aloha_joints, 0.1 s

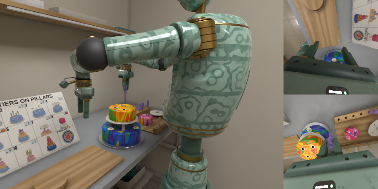R joints 59 47 -59 106 114 -126 110, 438 -251 1078, 1 0 -100, -27 -96 0, 19. L joints 78 33 -91 89 107 -98 -43, 485 168 1031, 1 2 -100, 76 -65 0, 76. Torso joints 474. Base. Camera 53 824 1292, 24 -95 -21, -96 -26 6
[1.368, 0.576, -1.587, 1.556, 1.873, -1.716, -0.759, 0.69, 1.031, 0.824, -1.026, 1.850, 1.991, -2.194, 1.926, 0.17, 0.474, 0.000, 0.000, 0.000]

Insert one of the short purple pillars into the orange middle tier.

[1.368, 0.577, -1.587, 1.556, 1.873, -1.715, -0.759, 0.69, 1.099, 0.719, -1.082, 1.856, 2.044, -2.250, 2.079, 0.00, 0.474, 0.000, 0.000, 0.000]
